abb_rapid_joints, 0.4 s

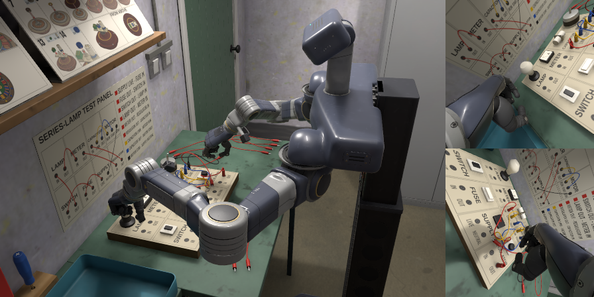R joints 45 66 -76 125 40 -97 33, 435 -142 141, 11 -27 -96, 90 43 -2, 5, tips 17 32 104, 18 60 106, 6 43 73, -10 40 65, -21 39 59. L joints 63 96 -92 91 94 -51 4, 553 263 160, 0 0 -100, -90 43 0, 10, tips 18 -29 106, 18 -65 108, 6 -43 74, -10 -41 66, -22 -39 59. Torso joints 575. Base. Camera 14 1000 874, 28 -82 -50, -95 -30 -5
T_ROB_R: MoveAbsJ [45.0,66.2,-76.4,125.1,40.0,-96.7,32.7], vmax, fine, tool0;
T_ROB_R: g_MoveTo 4.8;
T_ROB_R: Set_thumb [17.4,31.9,104.5];
T_ROB_R: Set_index [18.5,59.8,105.7];
T_ROB_R: Set_middle [6.2,43.5,72.7];
T_ROB_R: Set_ring [-10.2,39.8,65.0];
T_ROB_R: Set_little [-21.1,38.8,58.7];
T_ROB_L: MoveAbsJ [62.7,96.3,-91.5,91.1,93.7,-51.4,3.9], vmax, fine, tool0;
T_ROB_L: g_MoveTo 9.9;
T_ROB_L: Set_thumb [17.8,-29.1,106.4];
T_ROB_L: Set_index [17.5,-64.6,107.7];
T_ROB_L: Set_middle [6.4,-43.5,74.3];
T_ROB_L: Set_ring [-9.6,-40.5,65.8];
T_ROB_L: Set_little [-21.7,-39.5,59.1];
Set_torso [575.3];
Set_base [0.0,0.0,0.0];

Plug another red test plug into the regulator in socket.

T_ROB_R: MoveAbsJ [53.9,53.3,-82.5,118.0,37.3,-81.1,21.8], vmax, fine, tool0;
T_ROB_R: g_MoveTo 9.8;
T_ROB_R: Set_thumb [17.3,29.1,106.6];
T_ROB_R: Set_index [17.8,64.6,108.1];
T_ROB_R: Set_middle [6.2,43.5,75.0];
T_ROB_R: Set_ring [-10.2,40.8,65.8];
T_ROB_R: Set_little [-20.5,38.8,59.7];
T_ROB_L: MoveAbsJ [62.7,96.4,-91.4,91.1,93.8,-51.5,3.9], vmax, fine, tool0;
T_ROB_L: g_MoveTo 9.8;
T_ROB_L: Set_thumb [17.6,-28.9,106.6];
T_ROB_L: Set_index [17.4,-64.4,107.7];
T_ROB_L: Set_ring [-9.7,-40.3,65.3];
T_ROB_L: Set_little [-21.5,-39.5,59.2];
